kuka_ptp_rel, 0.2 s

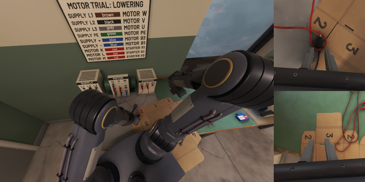R joints 65 -8 22 128 -56 39 90, 220 -508 209, -4 -47 -88, -100 7 1, 24. L joints -65 64 -13 115 -35 -11 26, 287 -187 37, 18 -44 -88, -93 -38 0, 24. Torso joints 591. Base. Head -31 52. Camera 36 -42 749, 53 -32 -78, -52 -85 0

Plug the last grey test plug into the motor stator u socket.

L: PTP_REL {A1 -1.02, A2 2.50, A3 -0.88, A4 -1.05, A5 1.43, A6 -1.30, A7 0.14}
L: GRIP(21.2)
